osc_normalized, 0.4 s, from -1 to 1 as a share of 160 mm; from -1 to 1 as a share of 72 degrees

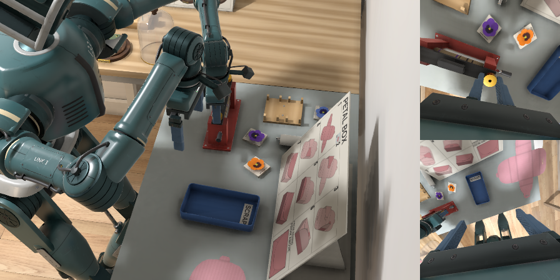R 410 -74 367, 0 0 -100, 0 -100 0, 110. L 377 213 119, 1 0 -100, 26 -97 0, 26. Base. Camera 765 -936 1305, -23 65 -73, 95 31 -3

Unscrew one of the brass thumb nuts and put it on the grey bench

[0.000, 0.000, 0.000, 0.000, 0.000, 0.000, -1.00, 0.004, 0.004, 0.001, -0.009, -0.002, 0.707, 0.59, 0.000, 0.000, 0.000]
